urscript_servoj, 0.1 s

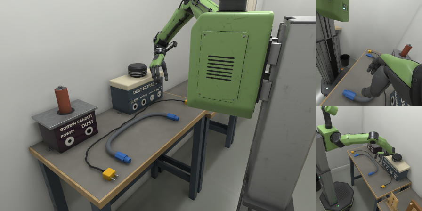R joints -55 131 76 75 69, 408 -378 218, -34 8 -94, 12 99 4, 50, tips 15 14 124, 23 80 125, 6 80 125, -10 40 66. Torso joints 768. Base. Camera -33 540 556, 41 -80 -43, -89 -45 -1
servoj([-0.9616, 2.2888, 1.3285, 1.3140, 1.2020])
rq_move(121)
set_thumb([0.015, 0.014, 0.124])
set_index([0.023, 0.080, 0.125])
set_middle([0.006, 0.080, 0.125])
set_ring([-0.010, 0.040, 0.066])
set_torso([0.768])
set_base([0.000, 0.000, 0.0000])

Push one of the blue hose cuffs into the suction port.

servoj([-0.9572, 2.2881, 1.3308, 1.3155, 1.2043])
rq_move(120)
set_torso([0.739])
set_base([0.000, 0.000, -0.0002])
